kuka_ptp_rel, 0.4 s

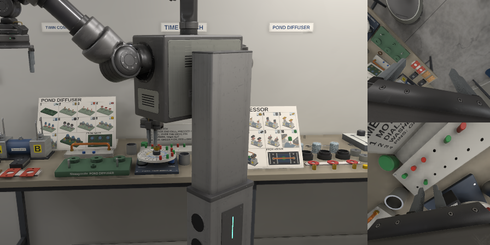R joints 89 17 -124 84 -56 2 39, 547 -184 70, 0 0 -100, -87 -49 0, 23. L joints -14 136 19 106 -73 42 127, 417 477 481, 0 0 -100, 0 100 0, 110. Torso joints 826. Base. Camera -899 822 587, 74 -63 -23, -64 -76 0

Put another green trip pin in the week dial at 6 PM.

R: PTP_REL {A1 -3.32, A2 -1.22, A3 -0.89, A4 -5.66, A5 2.02, A6 0.35, A7 -3.25}
L: PTP_REL {A1 0.04, A2 -0.02, A3 0.01, A4 0.06, A5 -0.01, A6 -0.01, A7 0.04}
